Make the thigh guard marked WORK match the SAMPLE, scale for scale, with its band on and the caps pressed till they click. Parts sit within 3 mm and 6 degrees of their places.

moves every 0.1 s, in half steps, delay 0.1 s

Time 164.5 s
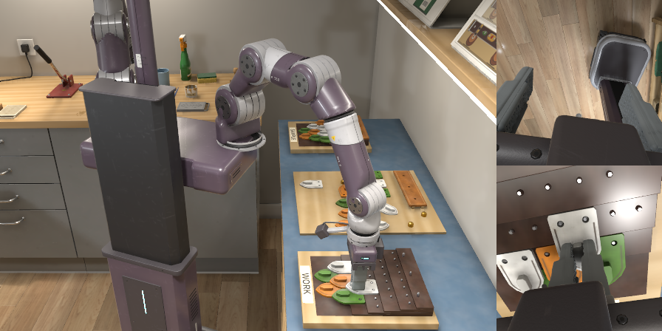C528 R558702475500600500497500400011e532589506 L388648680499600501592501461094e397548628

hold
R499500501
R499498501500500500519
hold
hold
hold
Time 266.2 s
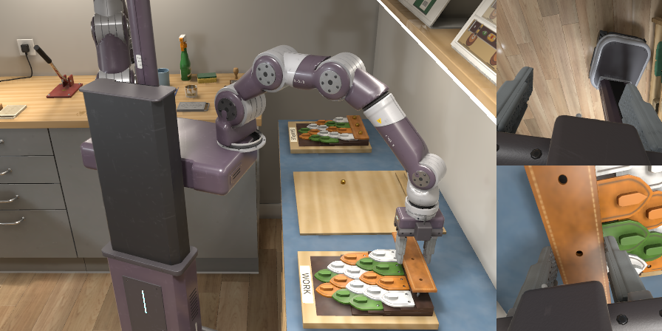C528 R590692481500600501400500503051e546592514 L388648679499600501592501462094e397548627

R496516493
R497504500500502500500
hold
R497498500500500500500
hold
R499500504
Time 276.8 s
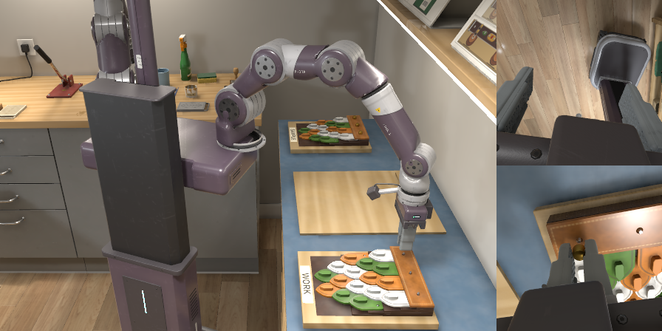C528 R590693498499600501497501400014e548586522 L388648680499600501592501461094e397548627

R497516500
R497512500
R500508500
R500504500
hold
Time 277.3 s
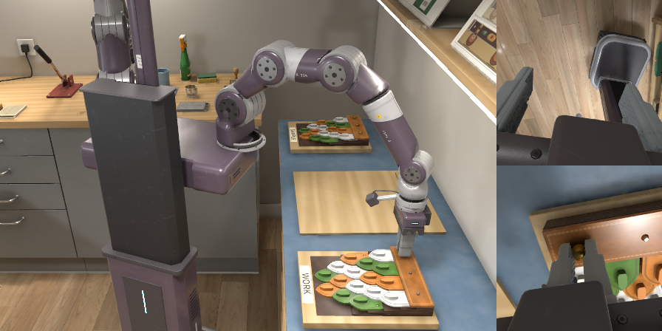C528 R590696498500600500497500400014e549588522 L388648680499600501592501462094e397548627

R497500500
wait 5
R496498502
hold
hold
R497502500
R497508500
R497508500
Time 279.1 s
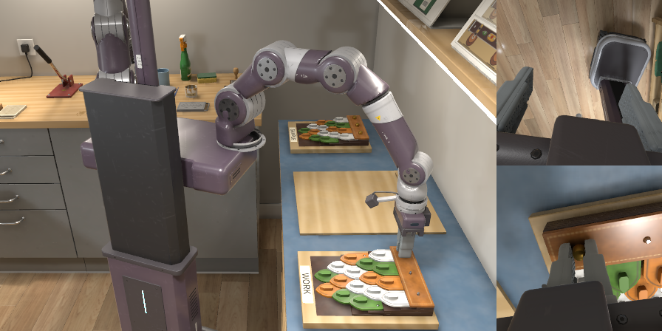C528 R590697498501600500497500400014e549589522 L388648680499600501592501462094e397548627

R494494500
hold
R494492500
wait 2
R494492500501500501516
hold
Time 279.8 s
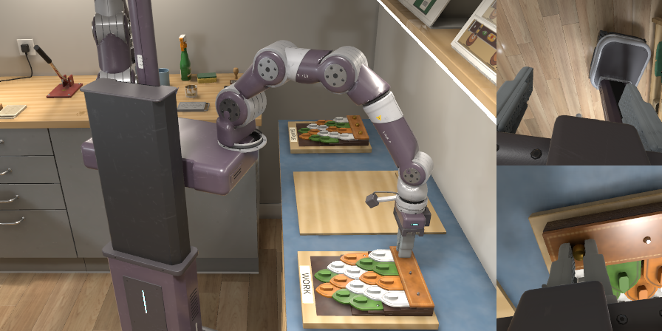C528 R590697498500600500497500400015e549588522 L388648680499600501592501461094e397548627

R496492499500500500500
hold
R503488506
R506466517
R516458542
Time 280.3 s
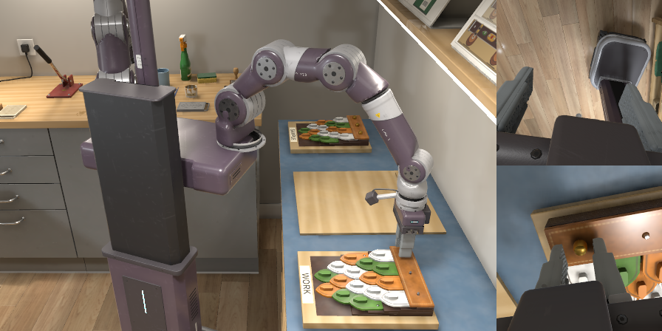C528 R590693499500600500497500400030e548586523 L388648680499600501592501462094e397548627

R525472576
R533488596500500500520
R536496605
R538498606
R539500605
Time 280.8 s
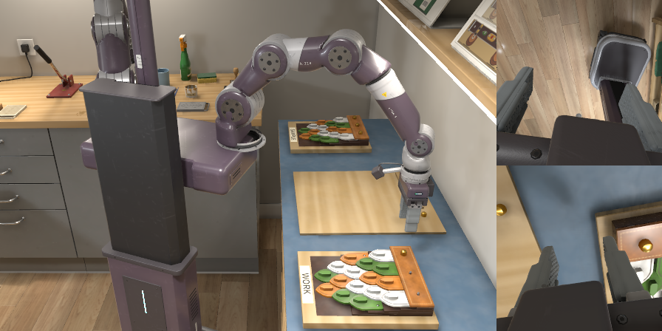C528 R598689521500600500497500400050e551582535 L388648680499600501592501461094e397548627

R537506601
R535518598
R527534577
R513548539
R503544511
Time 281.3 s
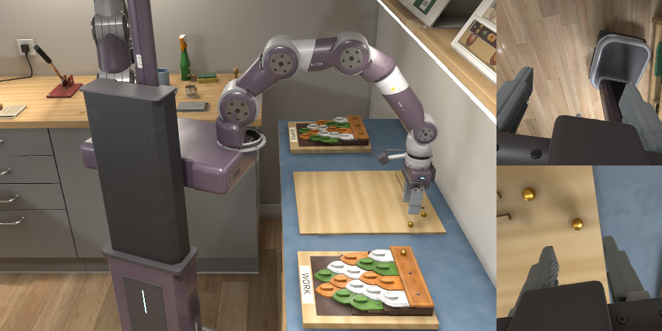C528 R607695545500600500497500400050e557587549 L388648680499600501592501461094e397548627

R499522499
R497504497
hold
hold
R500502497500500500482
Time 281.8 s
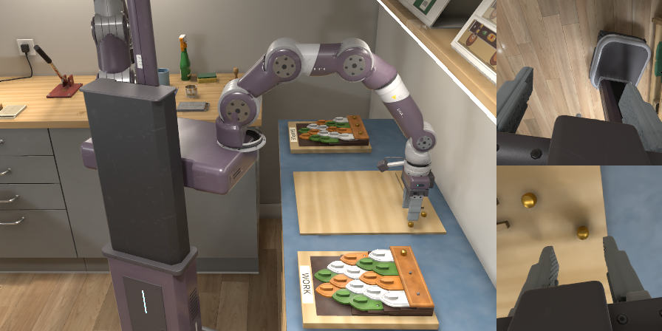C528 R607699545500600500497500400050e559592550 L388648680499600501592501462094e397548627

R503508494
R503514491
R501520493
R500524497
R499526499
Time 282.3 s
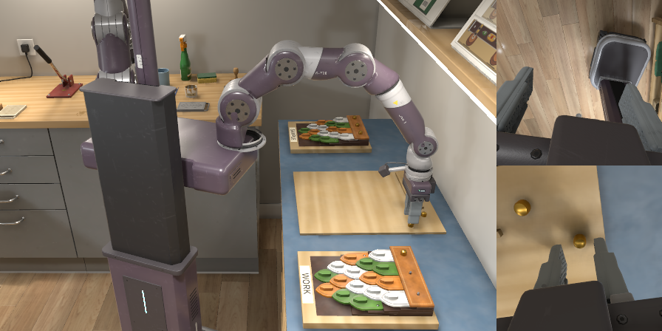C528 R608704544500600500497500400032e560595549 L388648680499600501592501462094e397548627

R497520500
R497514500
hold
hold
R499498499500500500468
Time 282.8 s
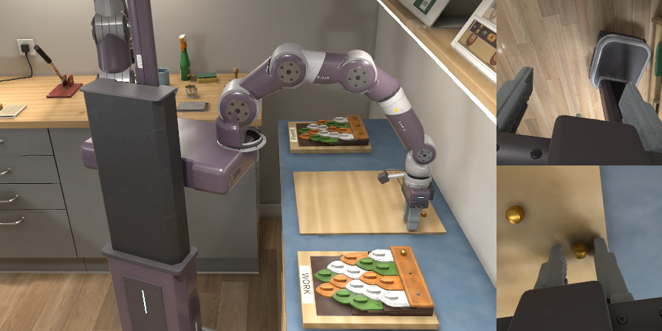C528 R608708544500600500497500400032e562599549 L388648680499600501592501462094e397548627

hold
hold
hold
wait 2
R497468500
R497436497
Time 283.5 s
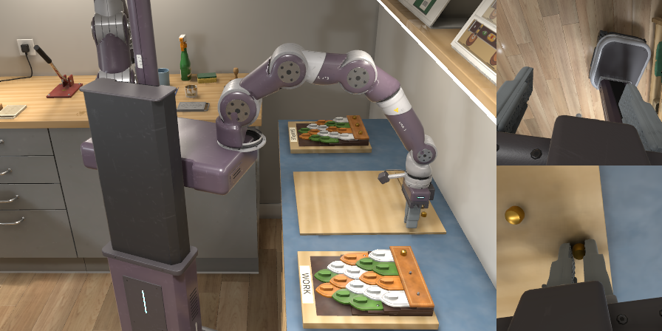C528 R608708544500600500497500400014e561597549 L388648680499600501592501462094e397548627

R495408490
R489400479
R481420450
R473450417
R470476398
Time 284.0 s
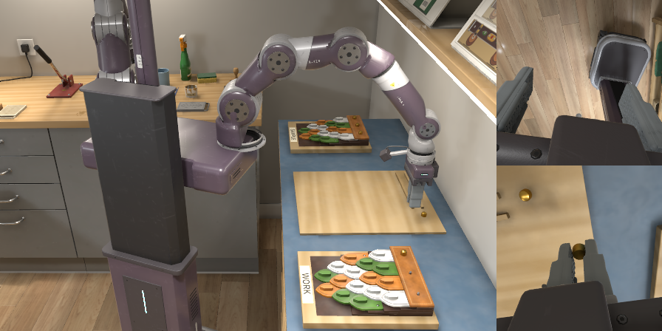C528 R605686536500600500497500400014e554582543 L388648680499600500592501461094e397548627

R468492391
R466498389
R465498391
R465498391
R465498391
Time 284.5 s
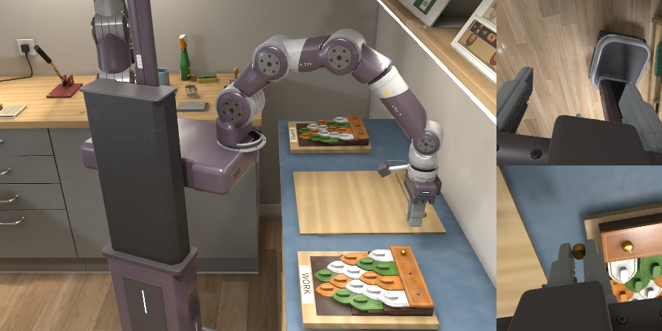C528 R597685508500600501497501400014e549582527 L388648680499600501592501462094e397548627

R465500391
R469502395
R476516420
R483524448
R491518475
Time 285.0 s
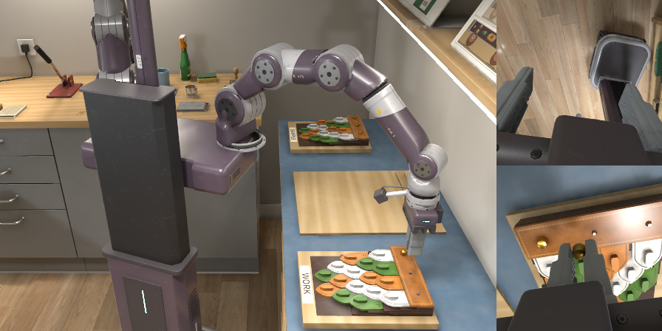C528 R589687482499600501497501400014e546588514 L388648679499600501592501462094e397548627

hold
hold
hold
R496510502
R496522502
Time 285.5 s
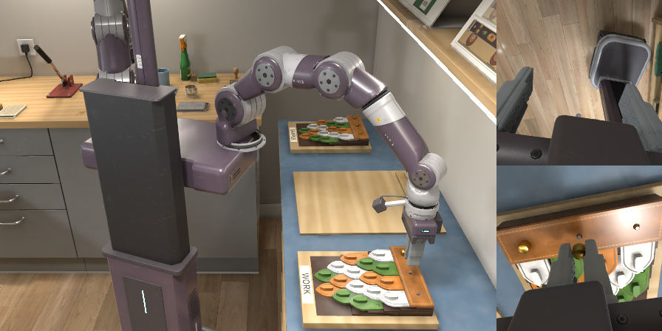C528 R589689480500600500497500400014e546589514 L388648680499600501592501462094e397548627

R497526500
R499522501
R499516501
R499510501
R497506500
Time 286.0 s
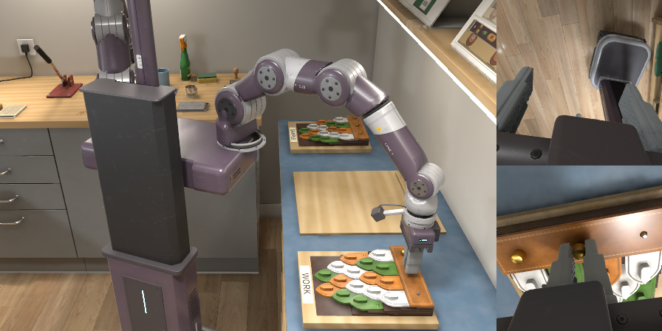C528 R589695480499600500497500400014e547593513 L388648680499600501592501461094e397548627

R497504500
R499502501
hold
hold
R497502500
R497506500
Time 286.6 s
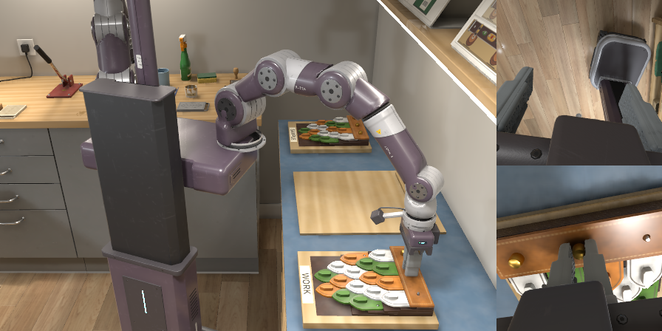C528 R589696480500600500497500400014e547594513 L388648680499600501592501462094e397548627

R499508501
R499510501
hold
hold
R497504500
R497500500
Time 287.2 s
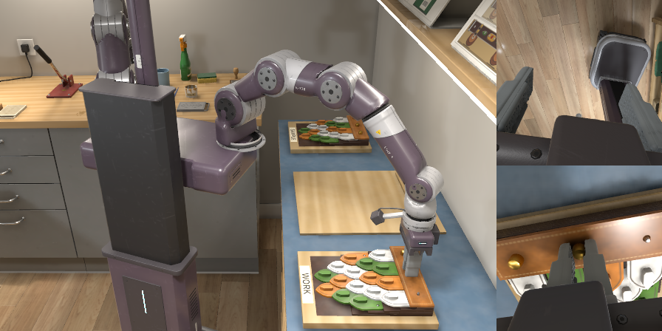C528 R589697480500600500497500400014e547595513 L388648680499600501592501462094e397548627

R497496500
R497494500
hold
hold
R497492500500500500516
hold
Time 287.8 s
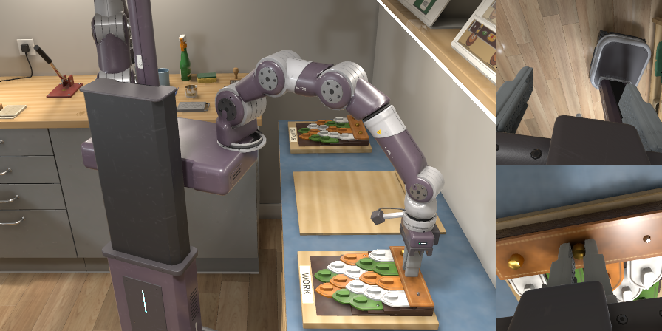C528 R589697480500600500497500400014e547594513 L388648680499600501592501461094e397548627

hold
hold
R502488507
R506466517
R514460541
